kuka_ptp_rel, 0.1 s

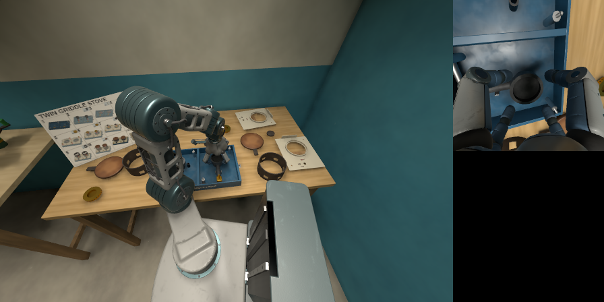R joints 53 61 0 137 -8 33 16, 69 -427 82, 3 -21 -98, -59 -79 15, 85, tips 0 -52 157, 52 0 157, 0 52 157, -52 0 157. Torso joints 595. Base. Head -83 49. Camera -50 86 714, 9 -65 -75, -99 -13 0

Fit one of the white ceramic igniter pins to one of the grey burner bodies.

PTP_REL {A1 -0.03, A2 0.09, A3 -0.15, A4 0.12, A5 -0.02, A6 0.02, A7 -0.05}
GRIP(85.7)
